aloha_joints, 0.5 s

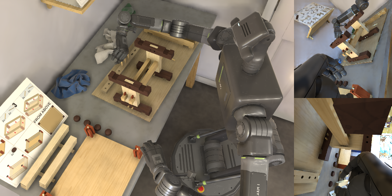R joints 57 47 -31 64 108 -88 -132, 576 -314 170, 62 38 -69, -52 85 -1, 9, tips 15 29 125, 15 64 125, 6 44 74, -10 40 66, -21 39 59. L joints 15 69 -8 117 118 -58 -59, 386 232 191, 24 -38 -90, -17 89 -42, 41, tips 15 -19 125, 21 -74 126, 5 -75 126, -13 -75 121, -27 -77 110. Torso joints 291. Base. Camera 383 638 1223, 2 -55 -83, -100 1 -3
[0.266, 1.204, -0.145, 2.042, 2.060, -1.008, -1.034, 0.42, 0.015, -0.019, 0.125, 0.021, -0.074, 0.126, 0.005, -0.075, 0.126, -0.013, -0.075, 0.121, -0.027, -0.077, 0.110, 0.999, 0.813, -0.547, 1.110, 1.892, -1.538, -2.300, 0.10, 0.015, 0.029, 0.125, 0.015, 0.064, 0.125, 0.006, 0.044, 0.074, -0.010, 0.040, 0.066, -0.021, 0.039, 0.059, 0.291, 0.000, 0.000, 0.000]

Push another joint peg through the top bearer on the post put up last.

[0.267, 1.204, -0.145, 2.043, 2.060, -1.008, -1.034, 0.42, 0.015, -0.019, 0.125, 0.021, -0.075, 0.126, 0.005, -0.075, 0.126, -0.013, -0.075, 0.121, -0.028, -0.076, 0.110, 0.879, 0.861, -0.514, 0.912, 1.935, -1.570, -2.577, 0.10, 0.015, 0.030, 0.125, 0.014, 0.064, 0.126, 0.006, 0.043, 0.074, -0.010, 0.040, 0.066, -0.021, 0.039, 0.060, 0.291, 0.000, 0.000, 0.000]
